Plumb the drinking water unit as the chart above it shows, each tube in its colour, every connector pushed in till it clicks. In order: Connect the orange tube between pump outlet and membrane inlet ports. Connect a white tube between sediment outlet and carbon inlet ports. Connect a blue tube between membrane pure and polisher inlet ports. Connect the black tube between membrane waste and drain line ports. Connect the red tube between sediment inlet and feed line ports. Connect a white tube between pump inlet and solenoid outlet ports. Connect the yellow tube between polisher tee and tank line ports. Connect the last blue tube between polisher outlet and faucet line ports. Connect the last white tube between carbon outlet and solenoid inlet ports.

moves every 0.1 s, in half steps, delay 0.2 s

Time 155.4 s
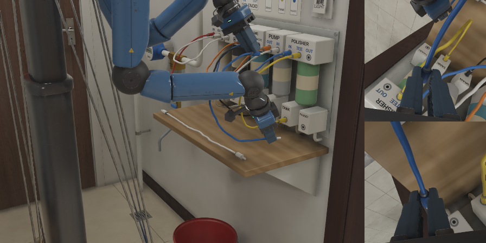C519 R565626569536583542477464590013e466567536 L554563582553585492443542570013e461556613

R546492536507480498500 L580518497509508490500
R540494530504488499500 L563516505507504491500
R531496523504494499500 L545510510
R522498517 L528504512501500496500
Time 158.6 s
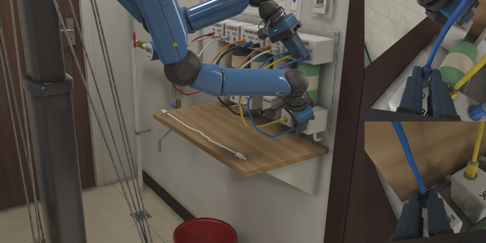C519 R590624585527578556457458580013e498563541 L589568585560579492456541579013e480542612

R500504500 L514500508502498494500
R495502496499498502500 L496500499499498496500
L492500498
L494500500500500500500
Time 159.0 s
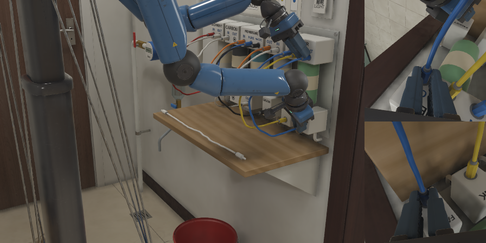C519 R590624585528578556457458580013e497564540 L590567585560579492456541580013e481541613

hold
hold
hold
R503502503 L507500506500500500500
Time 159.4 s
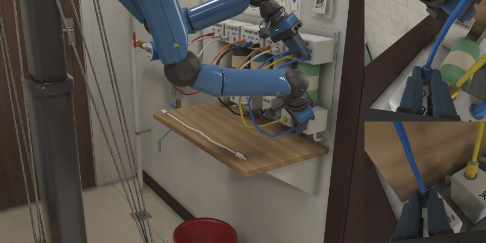C519 R590624585526578556457457579013e497564540 L590567585561579492456542579013e480543613

R507502504500500500500 L518502509499500498500
R509502505 L522504512490498491500
R509504505 L525504513483498487500
R509504505 L525502513498498493500
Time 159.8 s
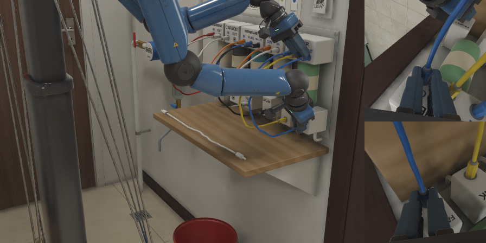C519 R590624585527578556457457579013e498564540 L590568585561579491457543579013e480542613

L525500513518496503500
L526498511529496508500
L526498511527496507500
L525500513507498496500
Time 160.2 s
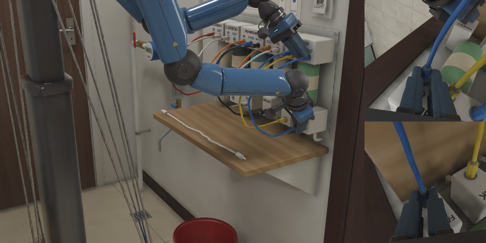C519 R590624585527578556457458580013e498563540 L590568585561578490457544579013e481542613

L527502514485498486500
R511504505501502498500 L527502516474498480500
L527502516476496481500
L529500514496496491500
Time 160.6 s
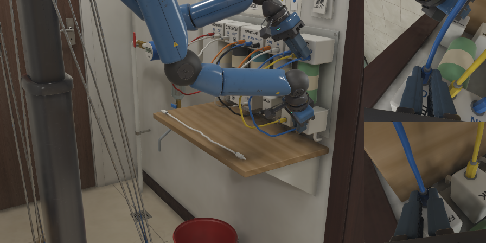C519 R590624585526578556457457579013e498563541 L590567585558581496456536582013e482540612

R511504505500500500500 L529500514518496503500
L529500514529496508500
L529500514528496506500
L529500514505498495500
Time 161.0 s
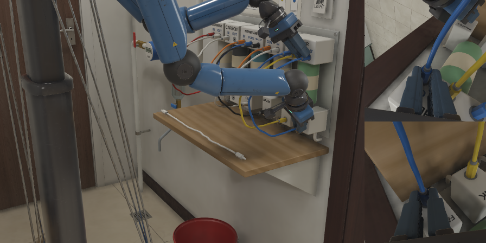C519 R590624585527578556457458580013e498563541 L590568586562578488458546578013e481541613

L531500517486498484500
L533500517486496484500
L534500518
R513504506
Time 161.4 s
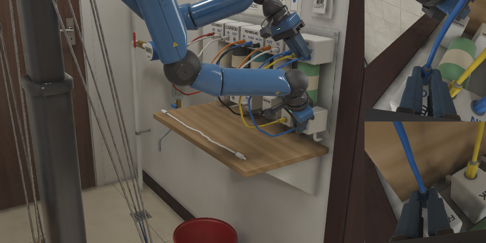C519 R590624585527578556457458580013e498563541 L590567586559581494456539581013e482540612

R511504505 L531500515
R506502502 L516500509502498494500
R502500501 L500500500499500498500
R500500500 L496500499
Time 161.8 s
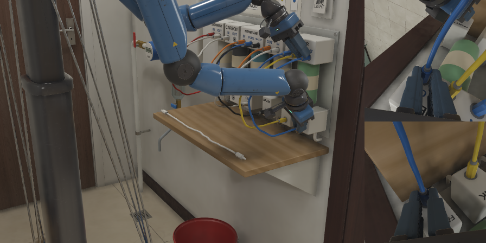C519 R590624585527578556457458580013e498563541 L590567586560580492456541580013e482541613

R500500500500500500500
L498500499
hold
R502500501500500500510 L498500499500500500510
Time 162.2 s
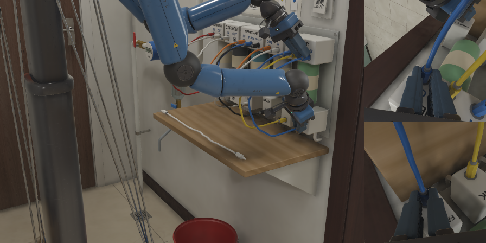C519 R590624585527578556457458580013e497564540 L590567586561579491457542580013e480542613

R502500501500500500509 L498500499500500500509
hold
hold
R500500500
hold
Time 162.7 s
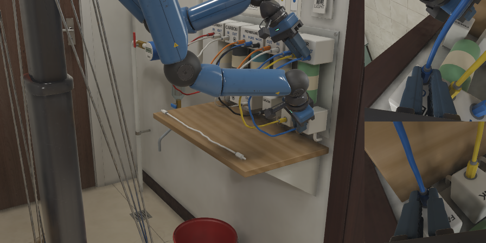C519 R590624585527578556457457580013e497564540 L590568586561579491457542580017e480542613

R499498498 L498496501
R495484486 L484484506500498500500
R489470472498504501500 L467468514500494500500
R480464451493512504500 L447454527502488501500
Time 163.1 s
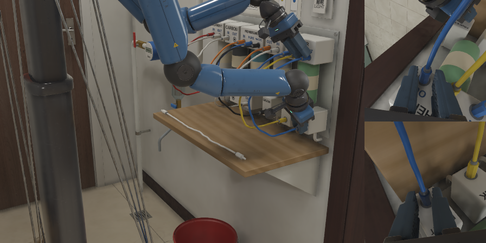C519 R590625585527578556457458580022e497564540 L590568585561579491457542580022e480542613

R473462434488518505500 L426450542502482499500
R468468427486522506500 L413454551504476499500
R466476428485526508500 L408466555504472501500
R461486431483528510500 L407480559504470501500
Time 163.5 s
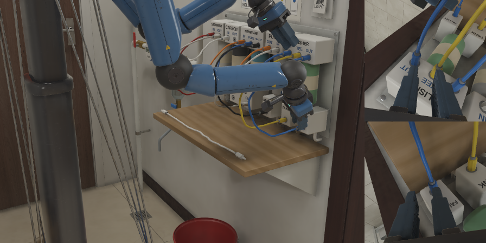C519 R587617575529582550464461585022e490566538 L579559591562579497450542576022e474548614

R458494434483530510500 L404494561506470502500
R454502440483530508500 L403508558506470502500
R448506446481530507500 L404520556505470504500
R445510452482530505500 L404530554505470504500
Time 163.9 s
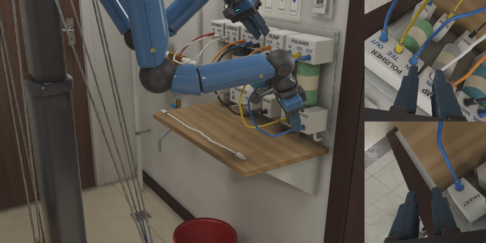C519 R578614560532589534485470594022e480567537 L558554604561579512435540565022e462556617

R443514457484528504500 L404538554505470504500
R441516465484528504500 L405544552505470505500
R442518469484530504500 L407550551504470507500
R440520475486528505500 L411556550504472507500
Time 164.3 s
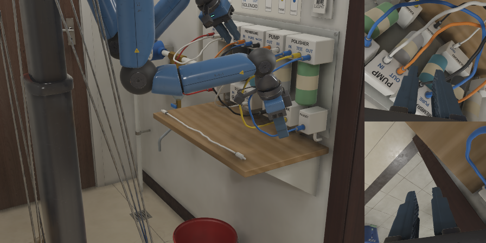C519 R568615550534593517505480598022e467567536 L540558614556579526423537553022e446563621

R439522481489528503500 L414558549504472507500
R437522487489528501500 L414562547504472509500
R438522493490528499500 L416564547504472509500
R437522503490528497500 L420568550502470509500
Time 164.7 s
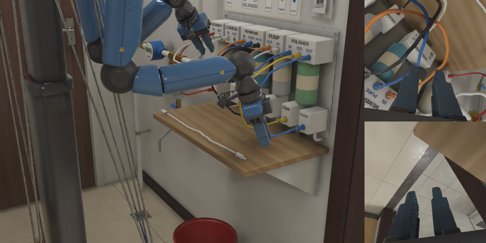C519 R553620543532595498530492595022e455566534 L518571627544580540411531533022e429567627

R437522512493530494500 L426570550501470511500
R441522519496530493500 L432574552501470511500
R447520525496530493500 L436576553499470510500
R456518531496530491500 L441578554499472510500
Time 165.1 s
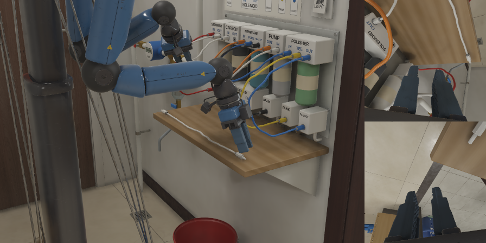C519 R539625543533593484550498587022e445563527 L500586637528582550404524513022e414567633

R463518537496532491500 L447580556500472508500
R470516540496532491500 L451582559500472506500
R480514542498530493500 L456582561500472506500
R494514546497530495500 L463580565500474508500
